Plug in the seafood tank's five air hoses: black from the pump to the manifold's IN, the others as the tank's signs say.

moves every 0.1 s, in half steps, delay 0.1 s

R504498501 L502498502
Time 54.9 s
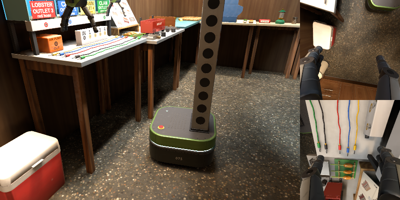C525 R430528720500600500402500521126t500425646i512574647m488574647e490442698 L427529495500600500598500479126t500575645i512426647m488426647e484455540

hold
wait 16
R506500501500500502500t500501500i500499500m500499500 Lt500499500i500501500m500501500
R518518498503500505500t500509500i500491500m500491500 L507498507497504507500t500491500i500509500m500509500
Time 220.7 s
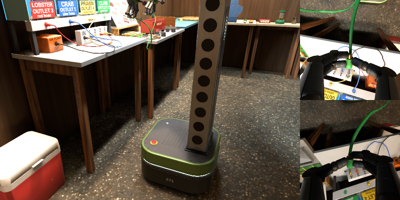C525 R496527674466594492463479410006t500488625i512510631m488511630e575474608 L470527610480594527462518409006t500511626i512489631m488487630e514476529

hold
hold
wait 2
B504498500
B512494500
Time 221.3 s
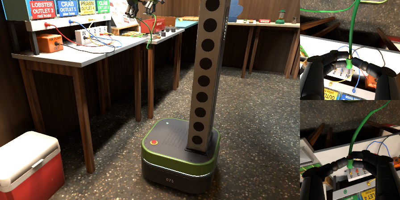C525 R496526674466594492463479410006t500488625i512510631m488511630e575474608 L470526610480594527462519409006t500511626i512489631m488487630e514476529

B524489500
B535484500
R492504507499498498500 B544480500
B550477500
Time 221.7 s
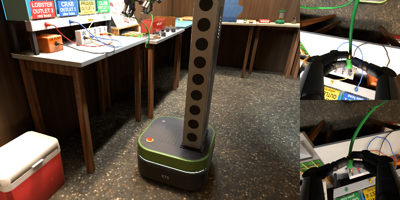C525 R489526682466594492463479410006t500488625i512510631m488511630e568474615 L462526618480594528462519409006t500511626i512489631m488487630e507476536

B555475499
B557473499
B557473500
B555475500
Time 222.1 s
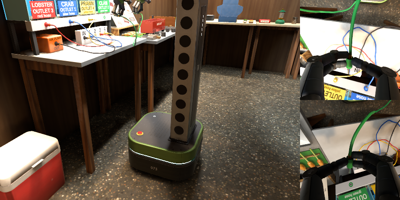C525 R470526703467594492463479409006t500488625i512510631m488511630e551474633 L443526639481594527462519409006t500511626i512489631m488487630e490476555

B550478500
B543480499
B534484500
L506496493 B524489500
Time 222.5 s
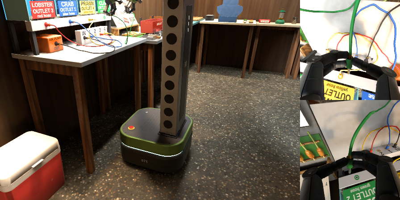C525 R454527720467594492463479409006t500488625i512510631m488511630e534474651 L428527656481594527462518409006t500511626i512489631m488487630e473476572

B513494500
hold
hold
hold
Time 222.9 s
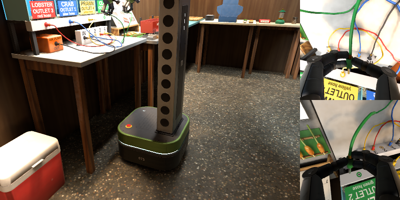C525 R451526723467594492463479409006t500488625i512510631m488511630e530474656 L425526659480594527462518409006t500511626i512489631m488487630e468476577

hold
hold
hold
hold
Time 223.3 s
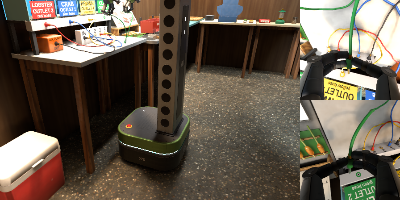C525 R451526723467594492463479409006t500488625i512510631m488511630e529474656 L425526659480594527462519409006t500511626i512489631m488487630e468476577

hold
hold
hold
hold
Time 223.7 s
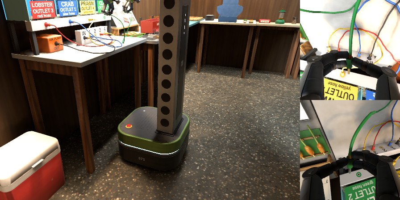C525 R451526723467594492463479409006t500488625i512510631m488511630e529474656 L425526659480594527462519409006t500511626i512489631m488487630e468476577

hold
hold
hold
hold
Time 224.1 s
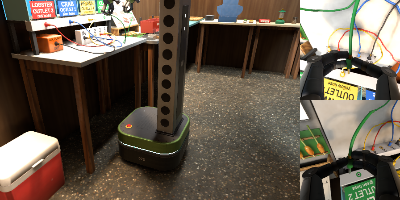C525 R451526723467594492463479409006t500488625i512510631m488511630e529474656 L424526659480594527462519409006t500511626i512489631m488487630e468476577

hold
hold
hold
R497500499 L500502500
R486506497500498500500 L502520506499500498500
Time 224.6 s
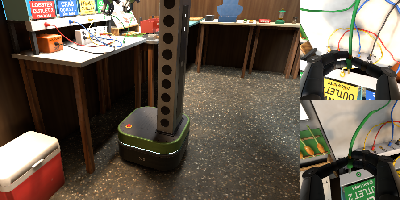C525 R451526723467594492463479409006t500488625i512510631m488511630e529474656 L425526659480594527462519409006t500511626i512489631m488487630e468476577

R472512494499494498500 L501542514497502497500
R454520492499492496500 L501568523495504493500
R441526493499490496500 L497586529493504494500
R431528495499488496500 L490596530493504492500t500484489i500517489m500516491
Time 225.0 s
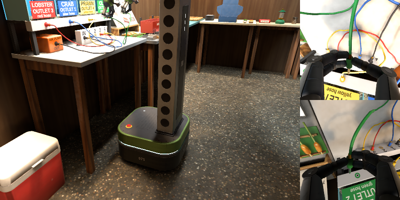C525 R447528722468594491465479409006t500488625i512510631m488511630e527475659 L425533661482595526461518409006t500511626i512489631m488487630e467476580

R430528498498488494500 L485598532493504492500t500482487i500519488m500518489
R429524500498488494500t500513492i500486491 L476596531494504491500t500480485i500520486m500519488
R430522502499490496500t500514491i500485490m500484491 L471592529494504491500
R435518504499492498500t500513492i500486491m500485491 L463580526495504493500
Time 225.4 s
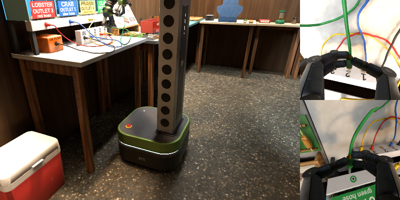C525 R434534722472595487471479407006t500488625i512510631m488511630e518477667 L422550667488597522460515410005t500511625i512489631m488487630e463473591

R442514506499494498500 L459566521i500521486
R455508507 L461546515
R468504506 L468530511499500498500
R482500503 L481514506
